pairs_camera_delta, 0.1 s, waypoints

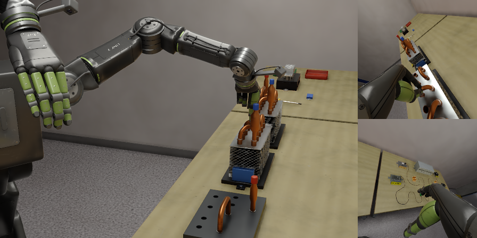R -223 -15 779, 0 95 31, 59 26 -77, 96, tips 15 -12 123, 21 106 124, 4 106 125, -13 107 122, -28 104 102. L 230 -6 1400, 2 95 32, -31 31 -90, 0, tips 15 -39 124, 17 -51 125, 7 -44 69, -10 -40 61, -21 -40 55. Base. Camera 610, 0 -95 -31

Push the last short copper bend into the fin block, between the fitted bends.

R: position x=+1 y=+0 z=+1 rotation rx=-0.1 ry=+0.0 rz=+0.1 | L: position x=-2 y=+20 z=+6 rotation rx=+0.7 ry=-0.2 rz=+0.8 grip=+1 thumb thumb_x=+1 thumb_y=-8 thumb_z=-2 index index_x=+1 index_y=+5 index_z=-2 middle middle_x=+0 middle_y=+0 middle_z=+0 ring ring_x=+0 ring_y=-1 ring_z=-1 little little_x=+0 little_y=+0 little_z=+0 | base forward=+0 left=+0 turn_left=+0.0
